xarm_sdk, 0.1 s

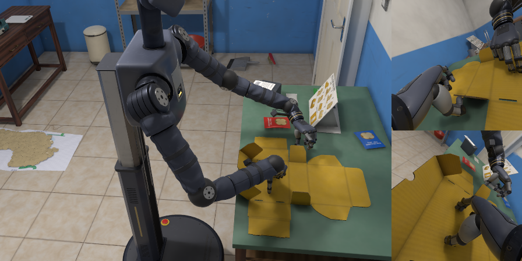R 472 -25 836, 0 1 -100, 15 99 1, 76, tips 17 0 124, 23 90 126, 6 92 125, -9 40 65, -21 39 58. L 614 143 876, 11 -55 -83, -50 69 -52, 27, tips 18 -18 106, 16 -77 108, 6 -43 74, -10 -40 66, -21 -39 59. Base. Camera 386 -1195 1987, -14 79 -60, 99 14 -6
right.set_servo_cartesian([471.9, -24.9, 836.4, 179.4, 0.0, 171.2])
right.set_gripper_position(677)
right.move_thumb(16.5, -0.4, 124.0)
right.move_index(23.2, 90.5, 125.6)
right.move_middle(6.4, 91.6, 124.5)
right.move_ring(-9.5, 40.5, 64.8)
right.move_little(-21.3, 39.3, 58.2)
left.set_servo_cartesian([613.9, 143.0, 875.7, -147.7, -11.5, -151.3])
left.set_gripper_position(237)
left.move_thumb(17.5, -18.2, 106.1)
left.move_index(16.0, -76.6, 108.1)
left.move_middle(5.9, -43.3, 74.0)
left.move_ring(-9.8, -40.2, 65.8)
left.move_little(-21.3, -39.0, 59.5)
base.move(0.0, 0.0, 0.0)

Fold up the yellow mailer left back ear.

right.set_servo_cartesian([470.6, -26.9, 825.5, 180.1, -0.1, 171.4])
right.set_gripper_position(660)
right.move_thumb(15.0, 2.2, 124.3)
right.move_index(23.5, 91.2, 125.6)
right.move_middle(6.5, 92.1, 124.9)
right.move_ring(-9.5, 40.5, 65.0)
right.move_little(-21.0, 39.3, 58.3)
left.set_servo_cartesian([613.6, 119.3, 885.1, -151.0, -12.4, -149.1])
left.set_gripper_position(234)
left.move_thumb(18.4, -18.0, 105.6)
left.move_index(15.7, -76.8, 107.5)
left.move_middle(6.0, -43.8, 74.7)
left.move_ring(-9.8, -40.4, 65.6)
left.move_little(-21.1, -39.1, 59.6)
